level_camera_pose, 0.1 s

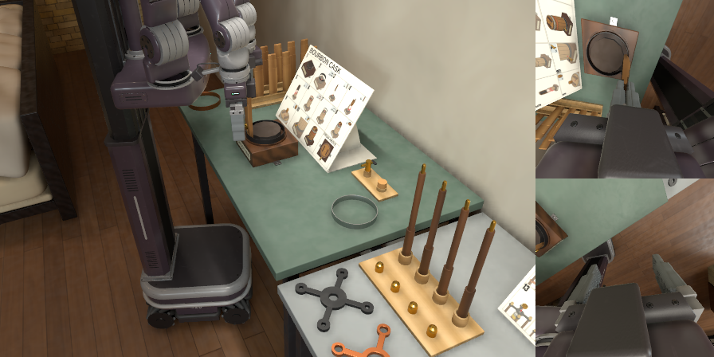R -92 575 986, 0 100 0, 4 0 -100, 94. L -90 648 1346, -1 100 0, -92 -1 -40, 6. Base. Camera 1684, -2 60 80, 100 4 0
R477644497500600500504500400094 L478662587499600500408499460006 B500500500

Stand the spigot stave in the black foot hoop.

L478663587499600500408499460000
